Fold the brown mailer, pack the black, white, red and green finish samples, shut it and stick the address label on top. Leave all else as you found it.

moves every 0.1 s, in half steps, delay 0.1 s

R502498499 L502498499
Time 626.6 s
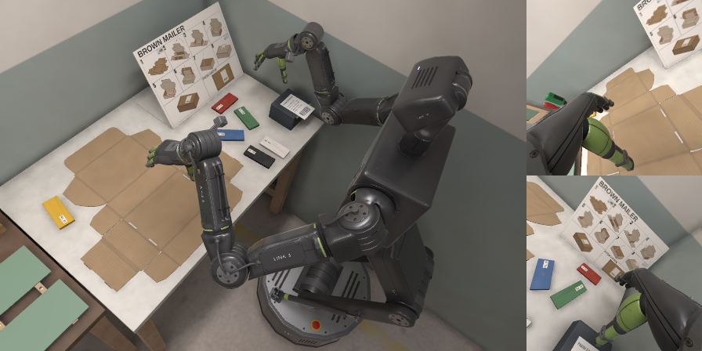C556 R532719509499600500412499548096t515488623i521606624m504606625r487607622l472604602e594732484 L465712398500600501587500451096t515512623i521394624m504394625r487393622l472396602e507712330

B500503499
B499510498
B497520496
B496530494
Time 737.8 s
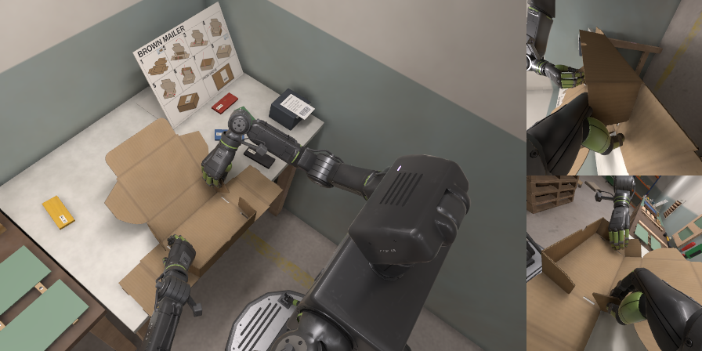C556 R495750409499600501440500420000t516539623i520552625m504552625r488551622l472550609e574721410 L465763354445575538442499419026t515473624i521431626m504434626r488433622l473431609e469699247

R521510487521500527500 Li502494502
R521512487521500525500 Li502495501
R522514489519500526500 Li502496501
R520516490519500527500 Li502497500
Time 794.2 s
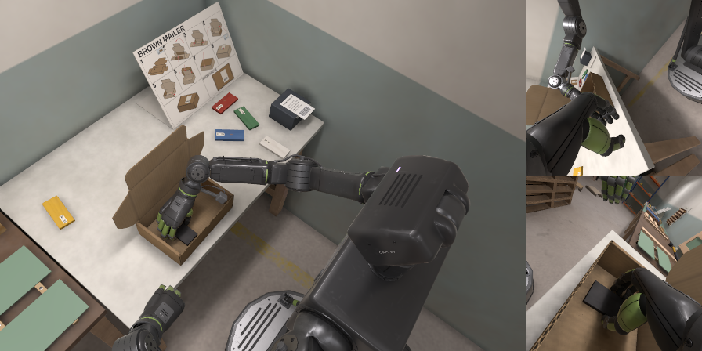C556 R467763374498600498444497417049t515515625i521579625m504579625r488575620l472577609e554714400 L468741309473594520441500419030t515476624i521431625m504431626r487430622l472428609e484673212

Rt500493500r500507501l501505500
Rl500503500
hold
Rt500496500
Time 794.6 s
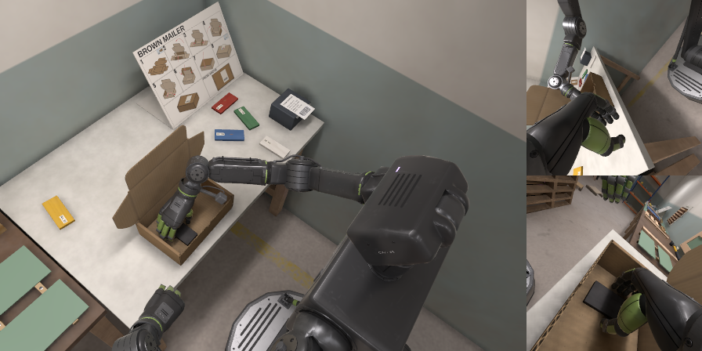C556 R467763374498600498444497417060t515509624i522585625m504584625r487585621l472587609e554714400 L468741309473594520441500419030t515476624i521431625m504431626r487430622l472428609e484673212

hold
R503494503i499499500
R503458503
R503416501t500501500e498472526
R509400508t500502500
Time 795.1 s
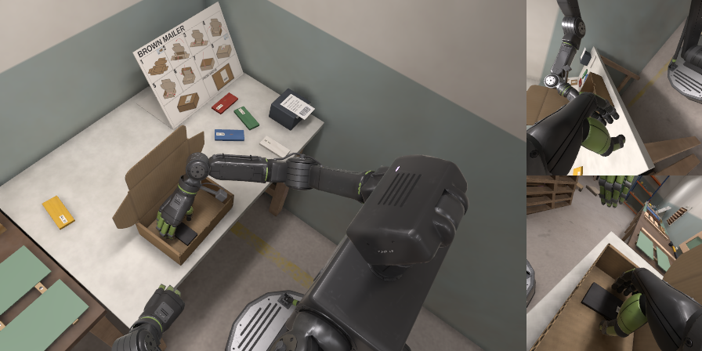C556 R467758374499600498443497418063t515506624i521584625m504584625r487585621l472587609e554713401 L468741309473594520441500419030t515476624i521431625m504431626r487430622l472428609e484673212

R521410519t500503500
R539442544
R557474566
R569494577
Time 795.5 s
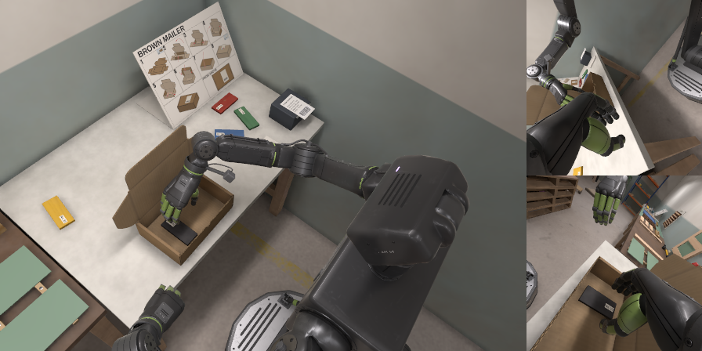C556 R473742381498600498444498418060t515509624i521584625m504584625r487585621l472587609e557708409 L468741309473594520441500419030t515476624i521431625m504431626r487430622l472428609e484673212

R569498577
R569498577
R566498575
R566498575
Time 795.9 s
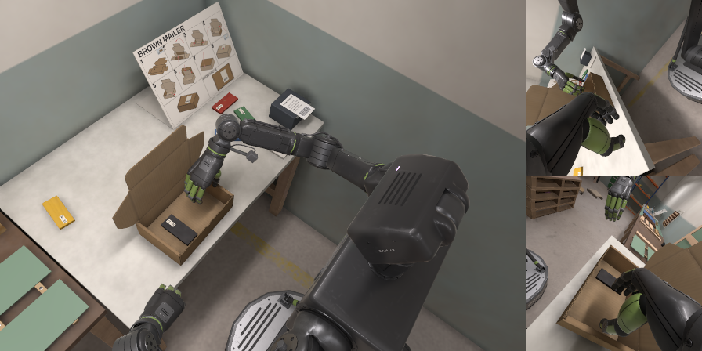C556 R487742398498600498443497418060t515509624i521584625m504584625r487585621l472587609e571709418 L468741309473594520441500419030t515476624i521431625m504431626r487430622l472428609e484673212

R567498577
R569498577
R568498575e558484525
R568498575
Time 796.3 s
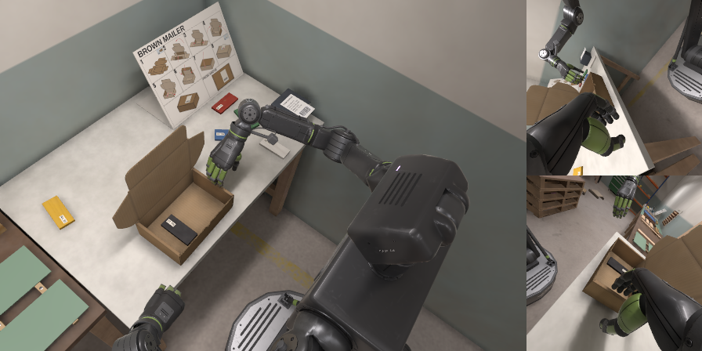C556 R502742414498600498444497418060t515509624i521584625m504584625r487585621l472587609e584708424 L468741309473594520441500419030t515476624i521431625m504431626r487430622l472428609e484673212

R569500577
R567498577
R566498575500502500500
R565498574
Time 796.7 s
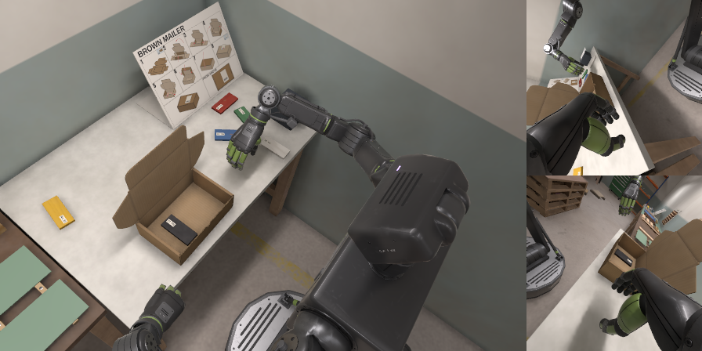C556 R516742431498600498443497418060t515509624i521584625m504584625r487585621l472587609e596704428 L468741309473594520441500419030t515476624i521431625m504431626r487430622l472428609e484673212

R568498575
R568498575
R566498575
R564498576
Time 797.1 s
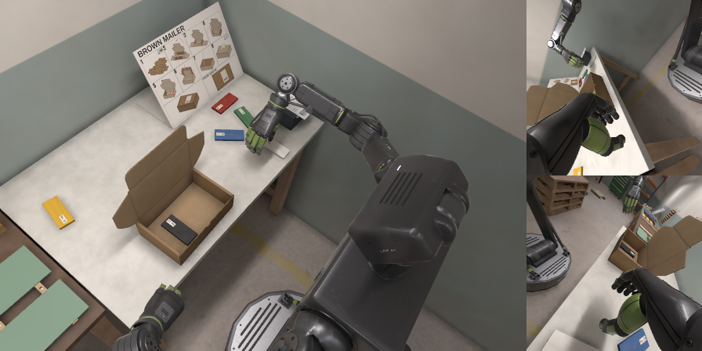C556 R531742448498600497443497418060t515509624i521584625m504584625r487585621l472587609e604701431 L468741309473594520441500419030t515476624i521431625m504431626r487430622l472428609e484673212

R563504572
R551530555
R534552535
R515540514
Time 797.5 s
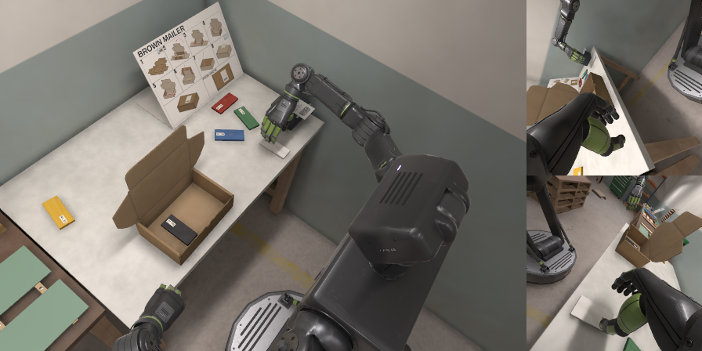C556 R543747462498600497443497418060t515509624i521584625m504584625r487585621l472587609e605697432 L468741309473594520441500419030t515476624i521431625m504431626r487430622l472428609e484673212

R505514503
hold
hold
hold
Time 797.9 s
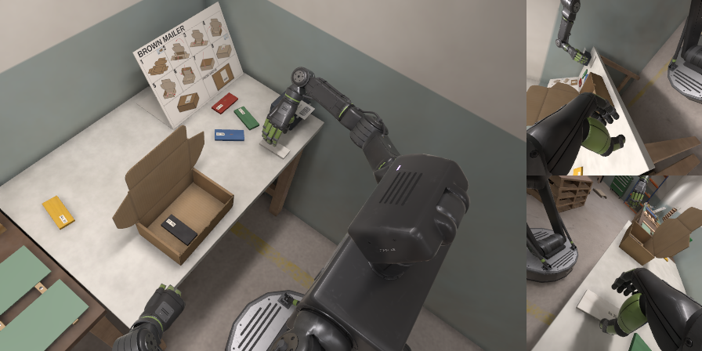C556 R544751463499600498443497418060t515509624i521584625m504584625r487585621l472587609e604699431 L468741309473594520441500419030t515476624i521431625m504431626r487430622l472428609e484673212

hold
hold
R497496499
hold
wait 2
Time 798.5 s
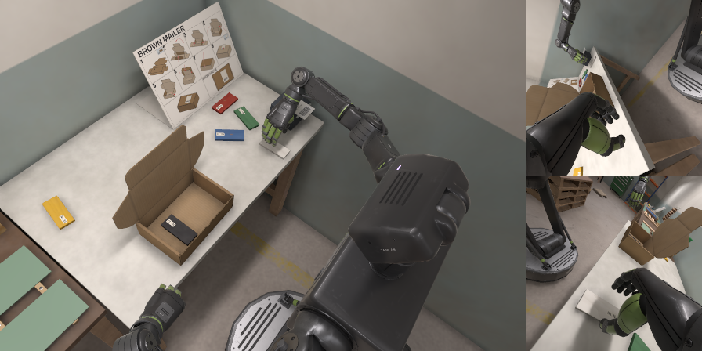C556 R543750464499600498443497418060t515509624i521584625m504584625r487585621l472587609e603699431 L468741309473594520441500419030t515476624i521431625m504431626r487430622l472428609e484673212

R502532499
R501562502500498500500
R501558502
R501538502
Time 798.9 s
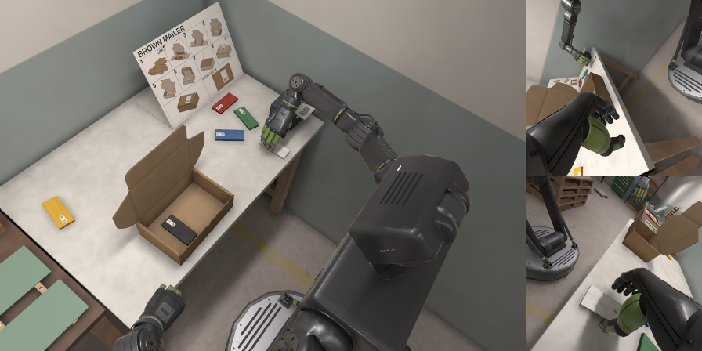C556 R543759464499600497444497417060t515509624i521584625m504584625r487585621l472587609e601701431 L468741309473594520441500419030t515476624i521431625m504431626r487430622l472428609e484673212

R502528499
R503526497
R501516497
hold
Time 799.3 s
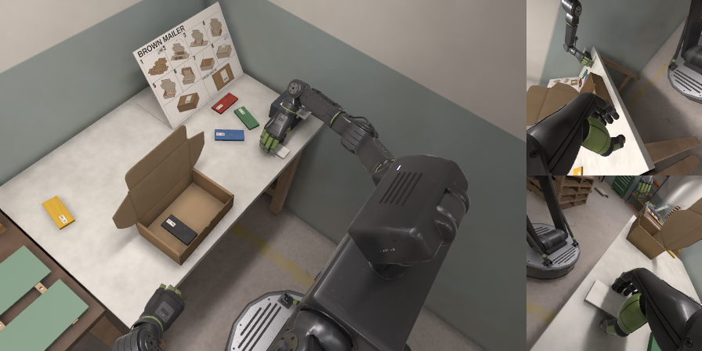C556 R543765464499600498443497418060t515509624i521584625m504584625r487585621l472587609e597702429 L468741309473594520441500419030t515476624i521431625m504431626r487430622l472428609e484673212

hold
R502506499
Rt499506500i500494500m500494500r500494500l500494500
R504504499t499512500i500488500m500488500r500488500l500488500
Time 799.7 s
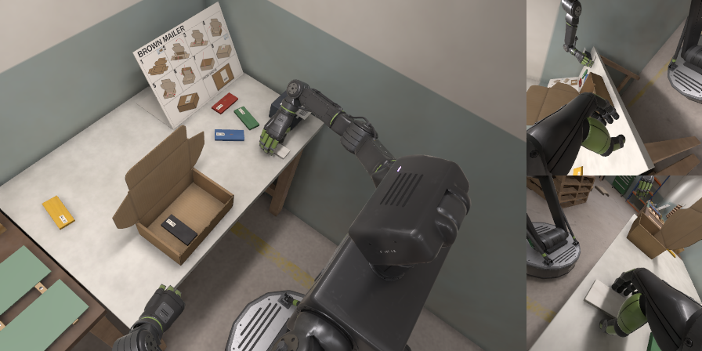C556 R543765464499600499443498418060t516509624i521584625m504584625r487585621l472587609e597702429 L468741309473594520441500419030t515476624i521431625m504431626r487430622l472428609e484673212

R503502497t499512500r500488500l500489500
R501500496t500506500i500499500m499500500r500495500l500496500
Rt501517498i500495499m500499499r500497500l500498500
Rt502529493i500488497m500495498r500497499
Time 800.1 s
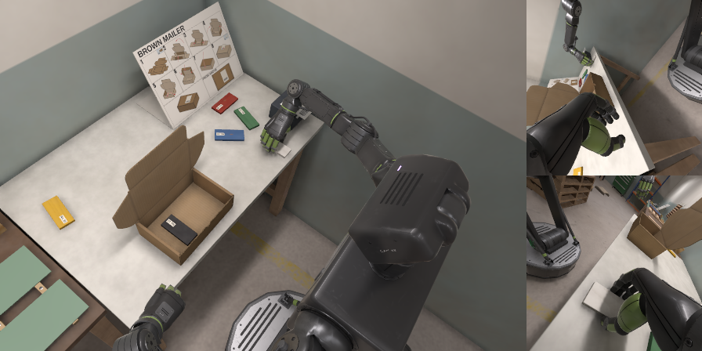C556 R544765464499600499443498418047t515514625i521575626m504576625r487574622l473575610e597702429 L468741309473594520441500419030t515476624i521431625m504431626r487430622l472428609e484673212

Rt503535490i500484496m500492498r500495499
R501496497t502532491i500483496
R501474497t501532491i500480496m500490498l500497500e513488506
R501444497t501530492i500481496
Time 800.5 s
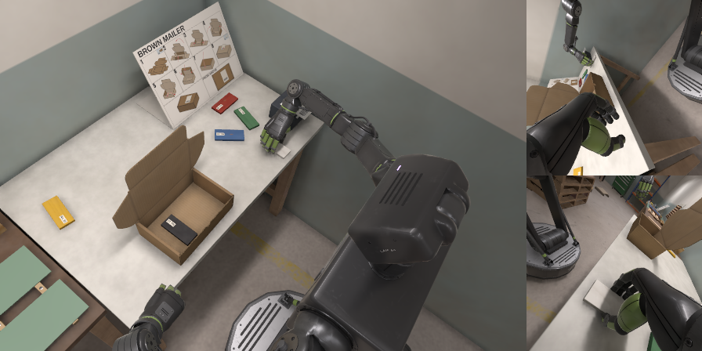C556 R543764464499600498444498417042t516518624i521575625m504575625r487574622l473574609e597702429 L468741309473594520441500419030t515476624i521431625m504431626r487430622l472428609e484673212

R501418497t500528493i500483496m500491498r501495499
R496408493t500525494i499486497m500493498
R477422474t499522496i500488498r501496499
R459444450500500500500t499520496i500489498m501494499
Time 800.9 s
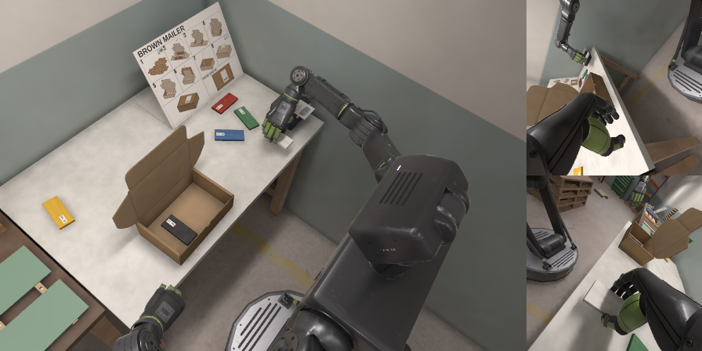C556 R542747463499600498443498418042t516517624i521575625m504575625r488574621l473572609e603698432 L468741309473594520441500419030t515476624i521431625m504431626r487430622l472428609e484673212

R446470435t499519496m501495499r500497500
R437488428t499518496
R436498424
R436500426t499520496i500488498e475514493
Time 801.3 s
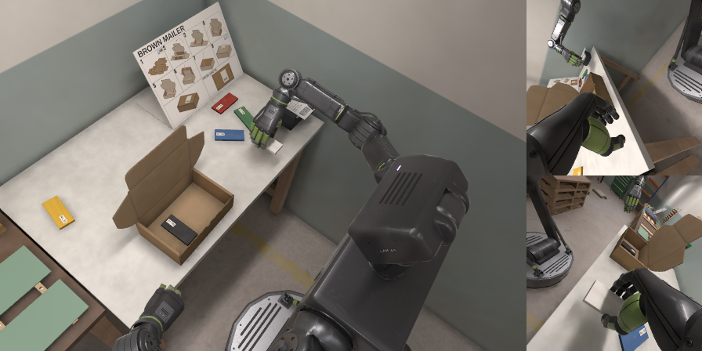C556 R530742449499600498444498417043t515517624i521575625m504575625r488574622l473572609e603699431 L468741309473594520441500419030t515476624i521431625m504431626r487430622l472428609e484673212

R436498426t500522495m500494498r500496499
R436496426t500524495i499487497m500493498
R436498426
R436498426
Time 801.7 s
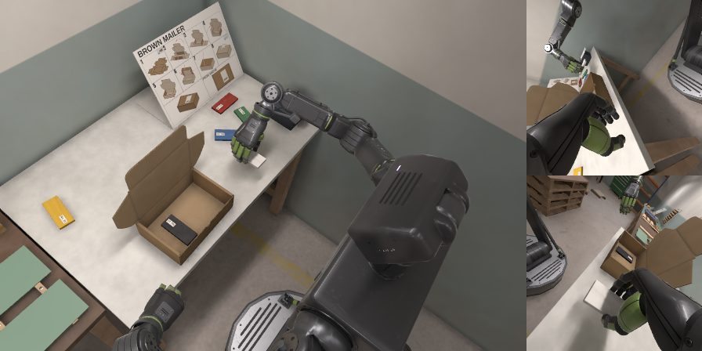C556 R515742432499600498444498417043t515517624i521574625m504575625r488574622l473572609e597703429 L468741309473594520441500419030t515476624i521431625m504431626r487430622l472428609e484673212

R436498426
R437498428
R437498428
R436496426
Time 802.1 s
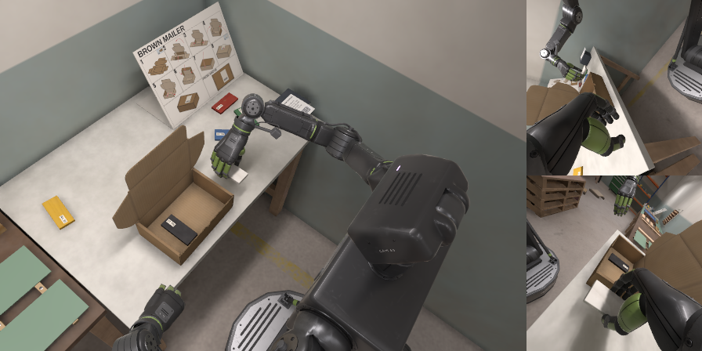C556 R503742418499600498444498418043t515517624i520574625m504575625r487573622l473572609e586706426 L468741309473594520441500419030t515476624i521431625m504431626r487430622l472428609e484673212

R436496426
R439498427
R439498427
R443498432
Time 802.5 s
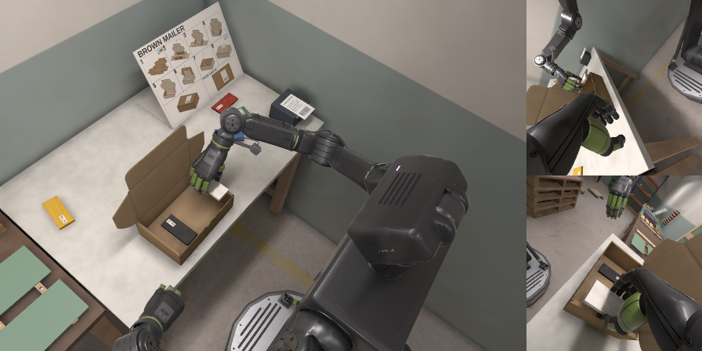C556 R486742400499600498444498417043t515517624i520574625m504575625r487573622l473572609e573708420 L468741309473594520441500419030t515476624i521431625m504431626r487430622l472428609e484673212

R466498458
hold
hold
hold
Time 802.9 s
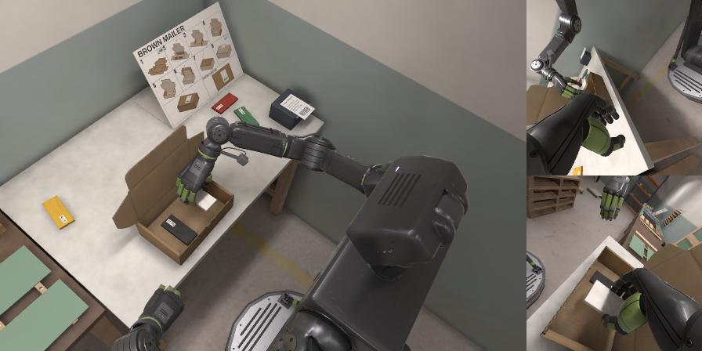C556 R480742392499600498444498417043t515517624i520574625m504575625r487573622l473572609e565708415 L468741309473594520441500419030t515476624i521431625m504431626r487430622l472428609e484673212

hold
hold
hold
hold
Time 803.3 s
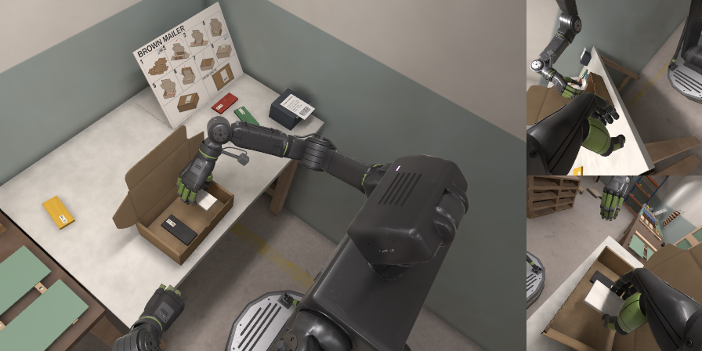C556 R480742393499600498444498417043t515517624i520574625m504575625r487573622l473572609e565708415 L468741309473594520441500419030t515476624i521431625m504431626r487430622l472428609e484673212

hold
R505532503
R504568505500498500500
R503582503e503520484
R502576499
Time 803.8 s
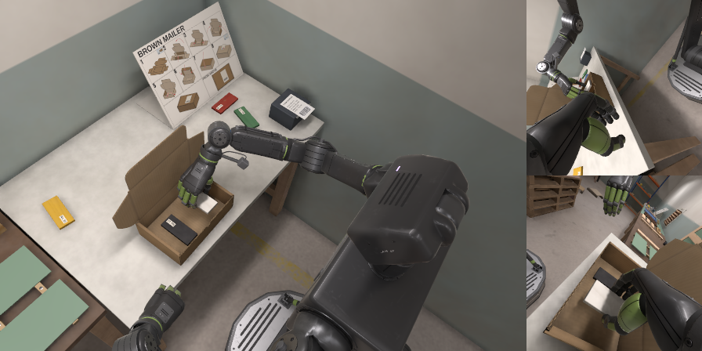C556 R480749393499600498444498417043t515517624i520574625m504575625r487573622l473572609e566711414 L468741309473594520441500419030t515476624i521431625m504431626r487430622l472428609e484673212

R504552499
R504528501
R503514501
R502514499
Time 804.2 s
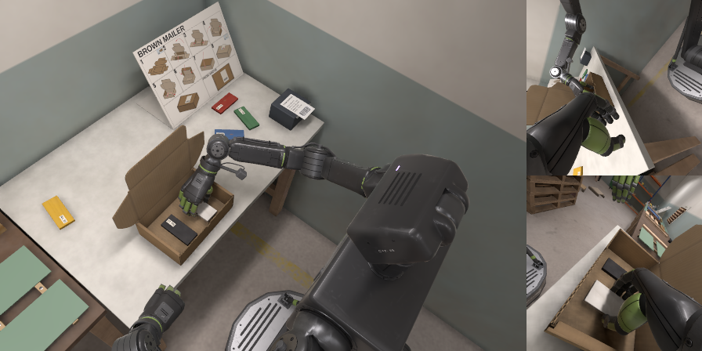C556 R480762393499600498444498417043t515517624i520574625m504575625r487573622l473572609e566714411 L468741309473594520441500419030t515476624i521431625m504431626r487430622l472428609e484673212

hold
R504502501
hold
hold
Rt500512498i500493499m500497499r500498500
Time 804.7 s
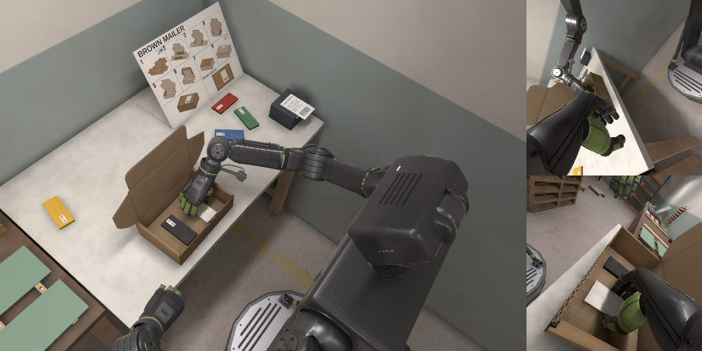C556 R480764393498600498444497417043t515517624i520574625m504574625r487573621l473572609e566715411 L468741309473594520441500419030t515476624i521431625m504431626r487430622l472428609e484673212

Rt499500500i500499500m500499500r500499500
Rt500498500i500502500m500502500r500502500l500502500
Rt500496500i500504500m500504500r500505500l500505500
Rt500492500i500509500m500509500r500511500l500515500
Rm500508500
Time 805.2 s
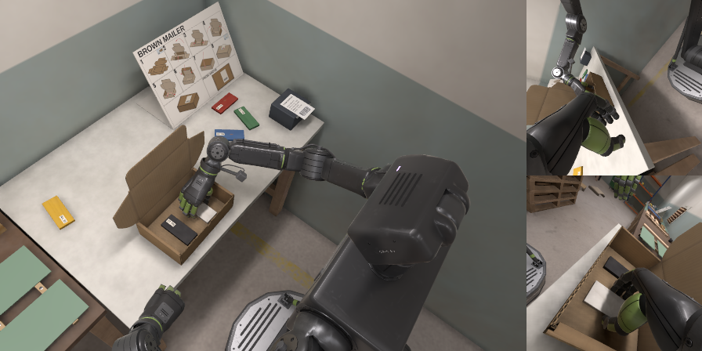C556 R480764393498600498444498417047t515515624i520577625m504577625r487576621l473574610e566715411 L468741309473594520441500419030t515476624i521431625m504431626r487430622l472428609e484673212

Rt500492500m500505500
Ri501501500
hold
hold
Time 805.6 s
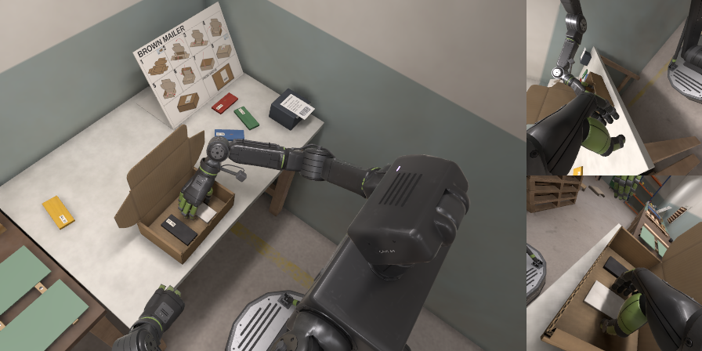C556 R480764393499600498444498417061t515508624i521584625m504584625r487585621l473587609e566714411 L468741309473594520441500419030t515476624i521431625m504431626r487430622l472428609e484673212

hold
hold
R503476501t500499500
R503434501t500500501
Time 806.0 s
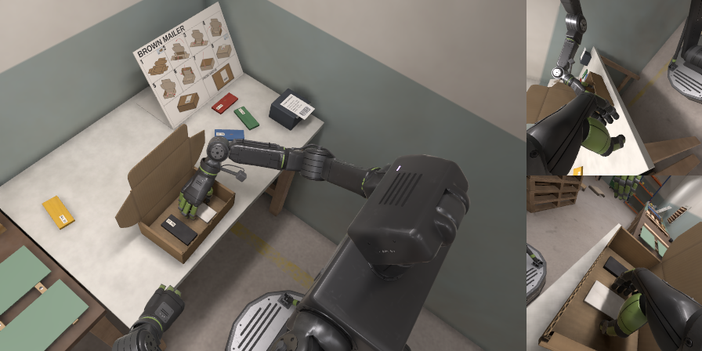C556 R480764393499600498444498417062t515507624i521584625m504584625r487585621l473587609e566714411 L468741309473594520441500419030t515476624i521431625m504431626r487430622l472428609e484673212

R503404497t500502500
R512400492t500503500
R531420480
R557450461
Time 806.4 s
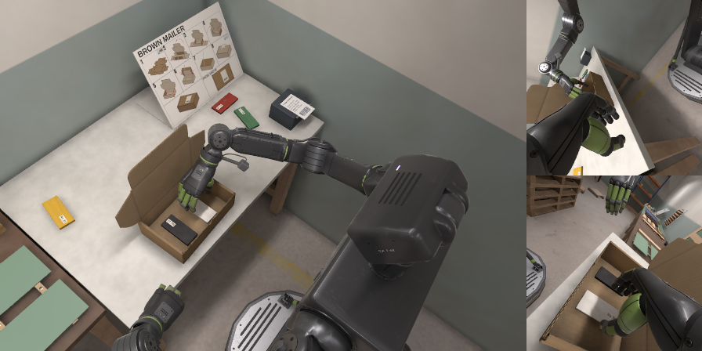C556 R481747392498600498444498417061t515508624i521584625m504584625r487585621l473587609e567710415 L468741309473594520441500419030t515476624i521431625m504431626r487430622l472428609e484673212

R575474447
R580480443
R580482443e554510516
R580482443e550506513
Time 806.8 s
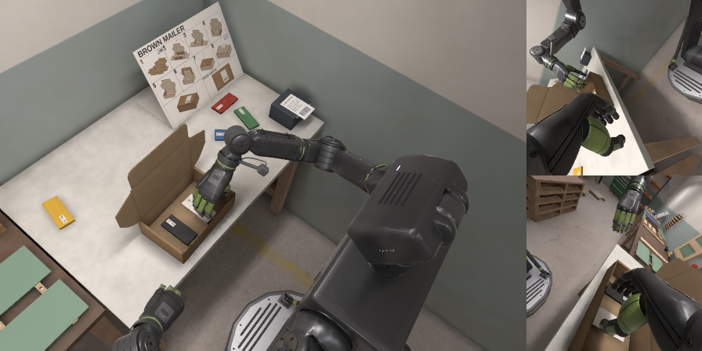C556 R495739382498600498444498417060t515509624i521584625m504584625r487585621l473587609e578713418 L468741309473594520441500419030t515476624i521431625m504431626r487430622l472428609e484673212

R580482441
R580482441
R563486455
R529492480
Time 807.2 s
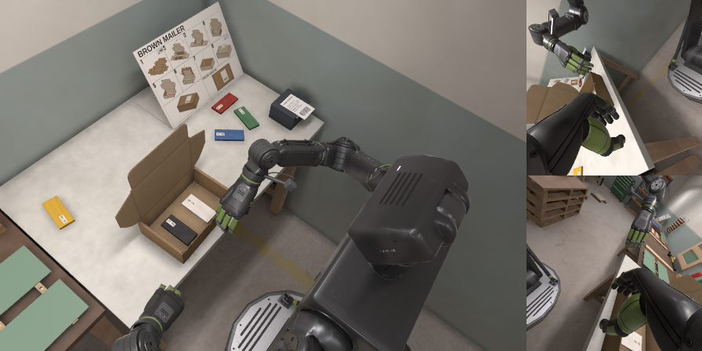C556 R513735369498600498444497417060t515509624i521584625m504584625r487585621l473587609e589714421 L468741309473594520441500419030t515476624i521431625m504431626r487430622l472428609e484673212

R508498498
hold
hold
hold
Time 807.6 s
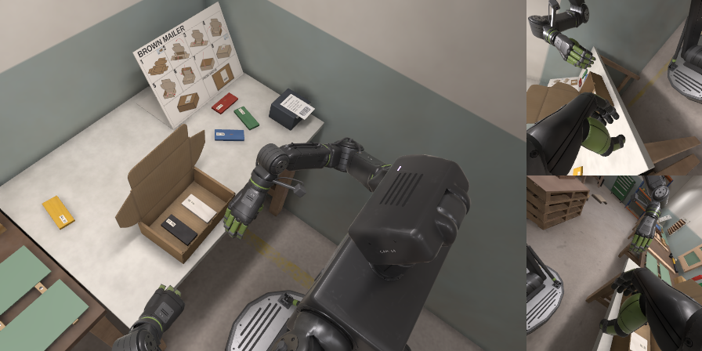C556 R516735366499600498444497417060t515509624i521584625m504584625r487585621l473587609e590715421 L468741309473594520441500419030t515476624i521431625m504431626r487430622l472428609e484673212

B501500500
B507497500
B520492500
R499500504500500500500 B533487501
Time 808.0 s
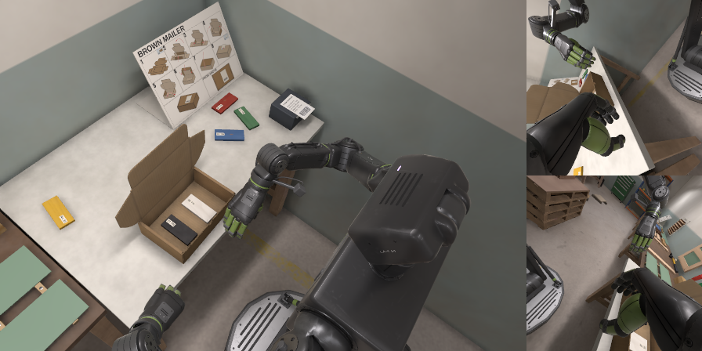C556 R516734367499600498444497417060t515509624i521584625m504584625r487585621l473587609e590715422 L468741309473594520441500419030t515476624i521431625m504431626r487430622l472428609e483673213

B543484501
B548481501
B549481500
B544483500
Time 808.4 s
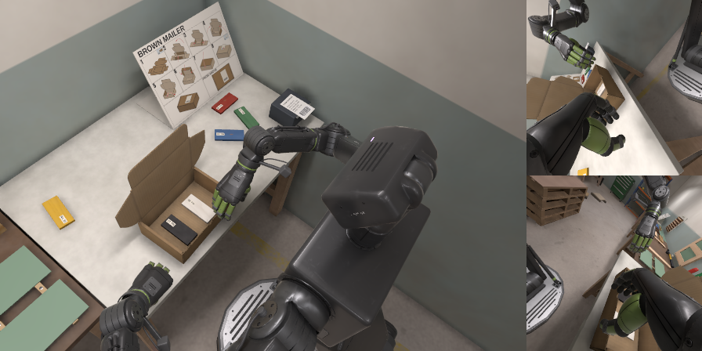C556 R507734380499600498444498417060t515509624i521584625m504584625r487585621l473587609e580714437 L459741322473594520441500419030t515476624i521431625m504431626r487430622l472428609e473674229

B535487501
B522491501
B509497500
R506496494
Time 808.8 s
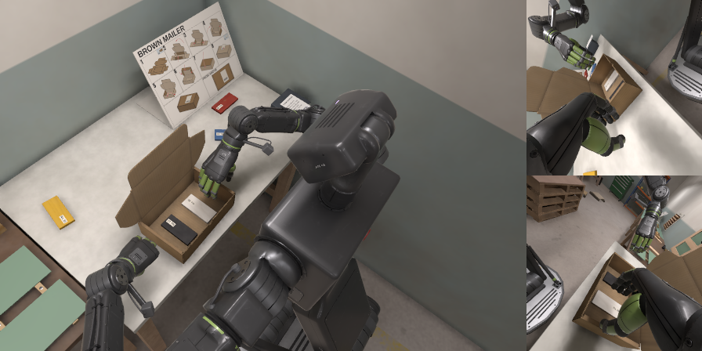C556 R496735398499600498445497417060t515509624i521584625m504584625r487585621l473587609e570714452 L448741340473594520441500419030t515476624i521431625m504431626r487430622l472428609e465673242

hold
hold
hold
hold
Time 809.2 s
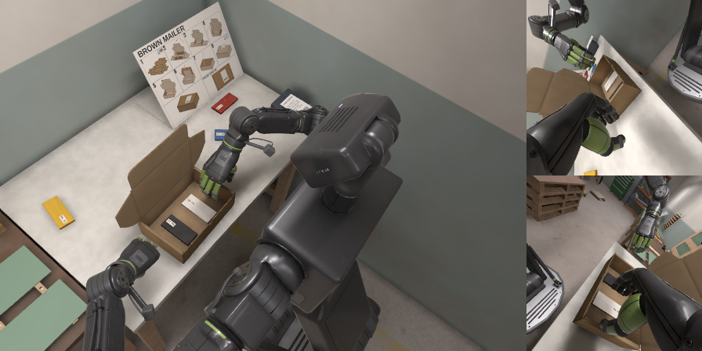C556 R497734396498600498445498417060t515509624i521584625m504584625r487585621l473587609e570715452 L449741338473594520441500419030t515476624i521431625m504431626r487430622l472428609e464673243

hold
hold
hold
hold
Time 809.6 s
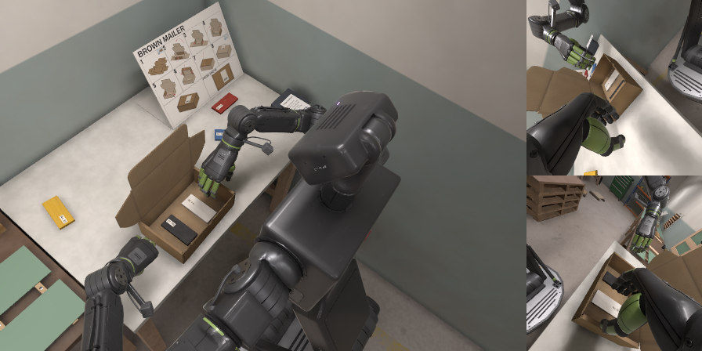C556 R496735397499600498445498417060t515509624i521584625m504584625r487585621l473587609e570714452 L448741340473594520441500419030t515476624i521431625m504431626r487430622l472428609e464673243

R507502542500516500500
R512508584500532500500
R516510602500538500500
R517510600500538500500
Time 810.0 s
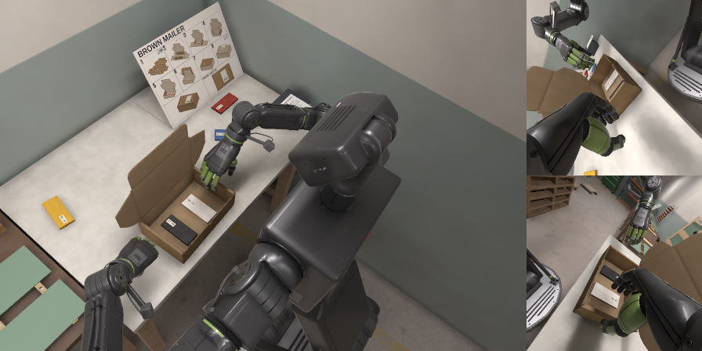C556 R497735406499600498435498424060t515509624i521584625m504584625r487585621l473587609e577713454 L448741339473594520441500419030t515476624i521431625m504431626r487430622l472428609e464673243

R514508596501538502500
R514508596501538502500
R514508596502538499500
R514508596502538499500
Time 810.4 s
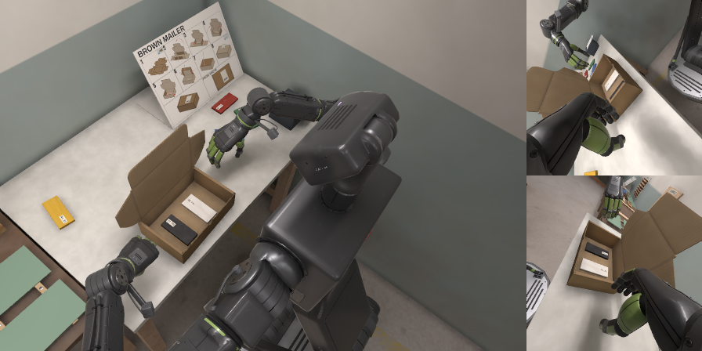C556 R500738428498600498416497446060t515509624i521584625m504584625r487585621l473587609e592708457 L448741339473594520441500419030t515476624i521431625m504431626r487430622l472428609e464673243

R514508596500538500500
R514510596500538500500
R514510596503538501500
R511508595503538501500
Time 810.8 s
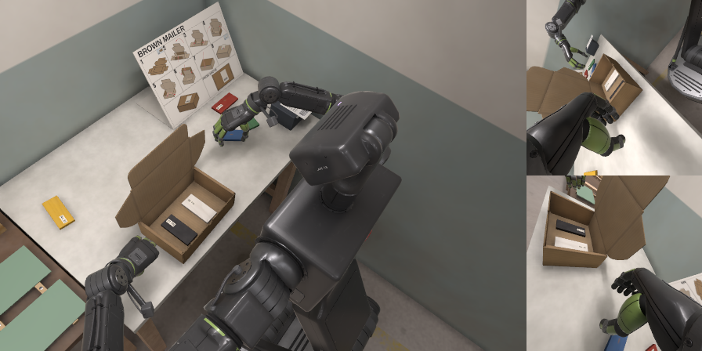C556 R503740449498600499404498472060t515509624i521584625m504584625r487585621l473587609e601703458 L448741339473594520441500419030t515476624i521431625m504431626r487430622l472428609e464673243

R507508594502538499500
R501512594500538500500
R492512593500538500500
R486514593502538499500
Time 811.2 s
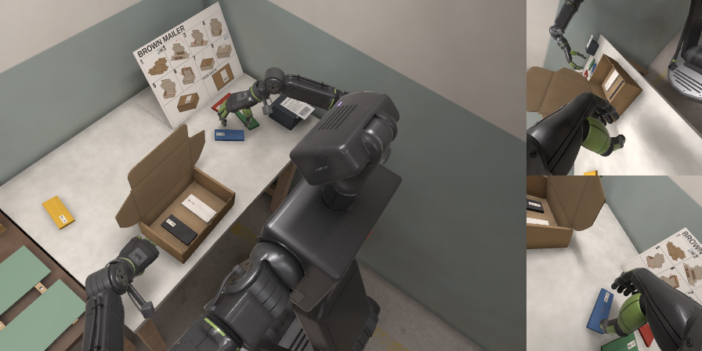C556 R504743470498600499400498501060t515509624i521584625m504584625r487585621l473587609e603702458 L448741339473594520441500419030t515476624i521431625m504431626r487430622l472428609e464673243

R479514593503538501500
R476514590503538501500
R476514590502538499500
R477514591502538499500
